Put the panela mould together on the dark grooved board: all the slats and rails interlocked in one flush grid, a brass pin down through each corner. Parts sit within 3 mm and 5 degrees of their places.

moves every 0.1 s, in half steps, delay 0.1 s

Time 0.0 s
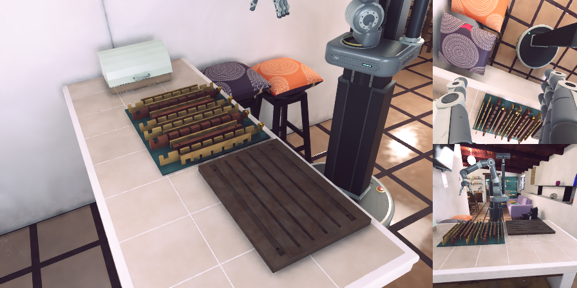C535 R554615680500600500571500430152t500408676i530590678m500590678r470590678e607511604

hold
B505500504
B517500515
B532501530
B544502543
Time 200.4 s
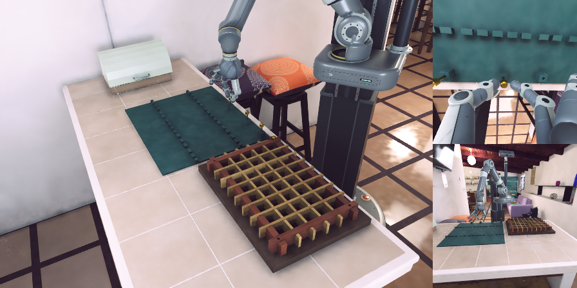C535 R504680591497600506456493589022t500476676i530625657m500522678r470625657e559527583

hold
hold
Rt500505500m500496500
Rt500506500m500495500
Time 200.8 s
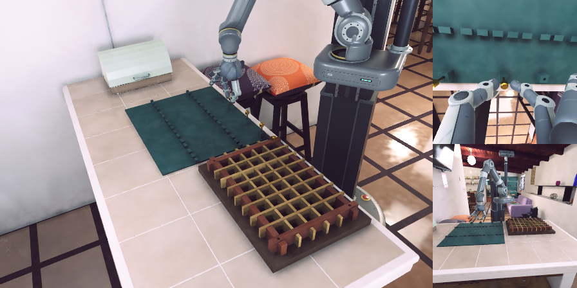C535 R504681591497600506456493589021t500477676i530625657m500521678r470625657e558528583

Rm500495500
Rt500506500m500495500
Rt500502499m500498499
Rt500504498i500498501m500493497r500498502
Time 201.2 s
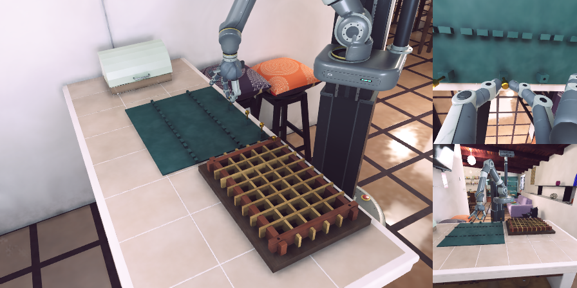C535 R504681591497600506456493589013t500482677i530625657m500518679r470625657e558528583

Rt500507496i500494505m500487494r500494505
Rt500510496i500492507m500485494r500492507
R500498500i500492506r500492507
R500486500i500492506r500492506
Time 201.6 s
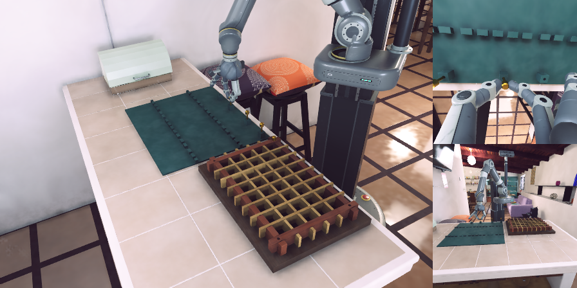C535 R504681591497600506456493589010t500482675i530619662m500516677r470619662e558528583

R500472500i500492506r500492506
R500448497i500492505r500492505
R498432490i500492505r500492505
R494432463i500492505r500493504
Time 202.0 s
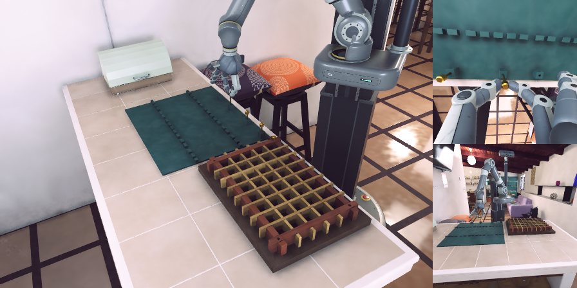C535 R504673591497600506456493589010t500483675i530609669m500517677r470610669e562525582

R489444436i500492505r500493504
R486466411i500493504r500493504
R483486397e495498462
R483496391r500495502e485504463
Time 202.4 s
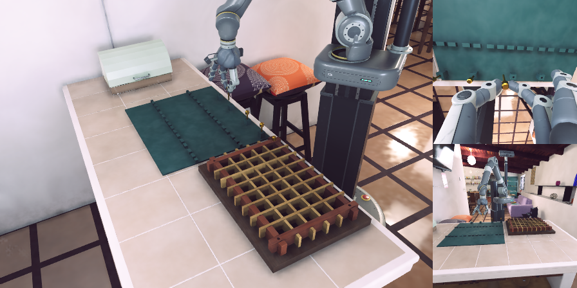C535 R501662575497600506456493589010t500483675i530600674m500517677r470602673e569519574

R482500390500500500500e481506459
R485500390i500498500r500497501e480508458
R483500388r500497501e480512458
R483500391i500498501e478514456
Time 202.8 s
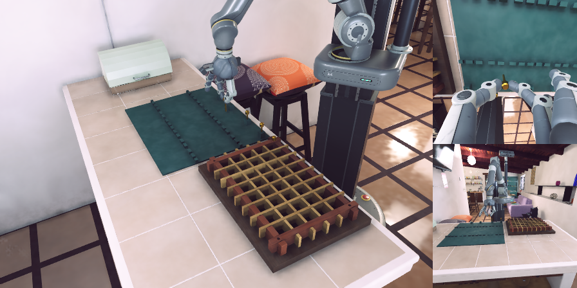C535 R498662551497600507456493589010t500483675i530597675m500517677r470597675e565520565

R483500391501500501500i500498501e477516455
R482500390e477518455
R482500390
R483500391
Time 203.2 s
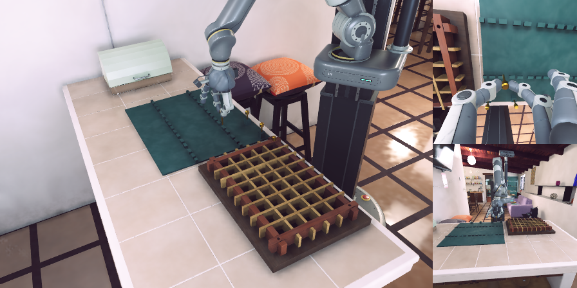C535 R494662527496600508456491589010t500483675i530595676m500517677r470595676e560524555

R483500391
R483500391
R483500391e478534451
R485500396e477536452
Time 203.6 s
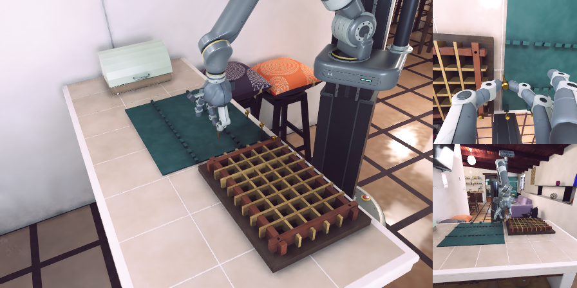C535 R490662503497600508456491589010t500483675i530595676m500517677r470595676e556530543

R485502404e480536452
R489508425e484532459
R494516452e487526470
R496514479e491514486
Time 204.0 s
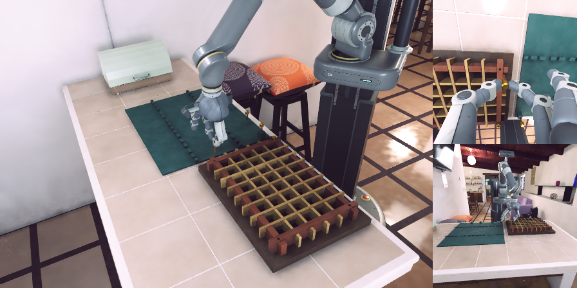C535 R487664484497600508456491589010t500483675i530595676m500516677r470595676e551538533

R499508496e496506496
Re499500501
hold
hold
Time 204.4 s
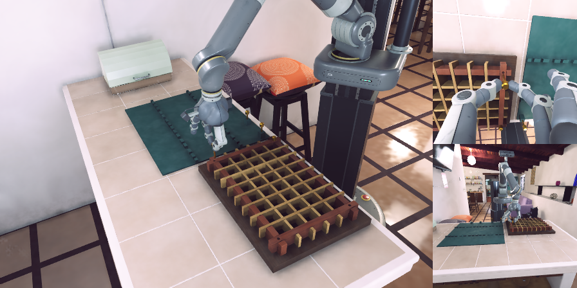C535 R487665482496600508456492589010t500483675i530595676m500517677r470595676e550540531

hold
R497506500
R496512499
R496516499
R499516499
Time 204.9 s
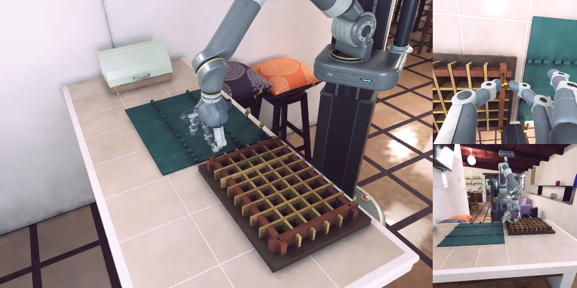C535 R486667482496600507456492589010t500483675i530595676m500517677r470595676e549541531

R501510501
hold
R500500500
hold
hold
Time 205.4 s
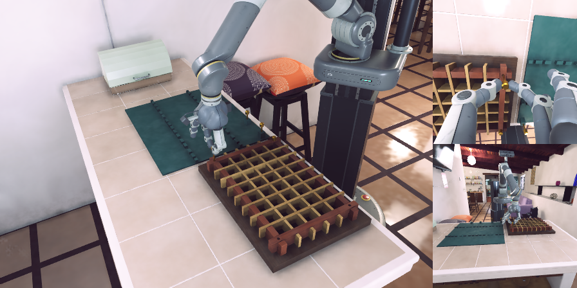C535 R486669482496600507456492589010t500483675i530595676m500517677r470595676e549542530

hold
R500514500
R500528500
R500536500
R500534500
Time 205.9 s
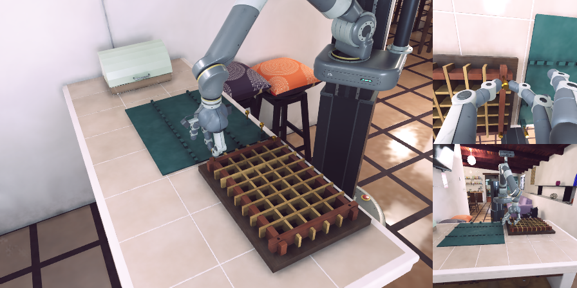C535 R486672482496600507456492589010t500483675i530595676m500517677r470595676e548543529

R500528500
R500520500
R501514501
R501508501t500506498m500489496
